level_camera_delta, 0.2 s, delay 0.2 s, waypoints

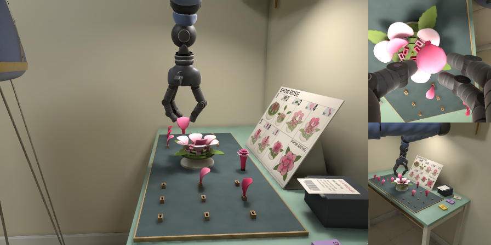R -1 177 845, -1 98 18, -94 -7 33, 34, tips 0 -29 176, 15 33 178, -15 24 177. Base. Camera 1174, 0 23 97, 100 2 0

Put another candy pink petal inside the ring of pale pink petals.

R500501495498430501486t500507498i500489498m500500500 B500500500
